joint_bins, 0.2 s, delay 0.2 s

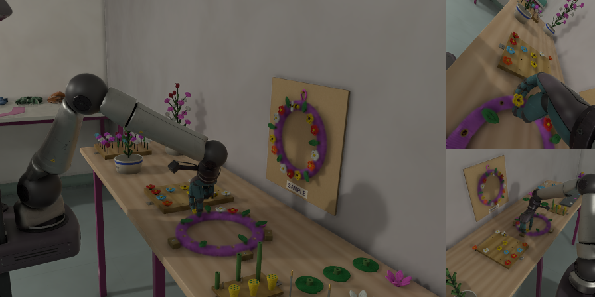R joints 61 36 36 89 17 71 -110, 470 -173 39, 0 0 -100, 28 96 0, 27, tips 15 26 124, 25 68 126, 6 68 125, -10 43 56, -22 42 51. Torso joints 467. Base. Camera -92 -1206 557, 51 82 -26, 85 -52 3

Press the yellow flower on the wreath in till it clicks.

128 125 129 126 129 132 130 100 128 128 128 128 127 128 128 127 128 128 126 132 129 127 130 128 128 128 128
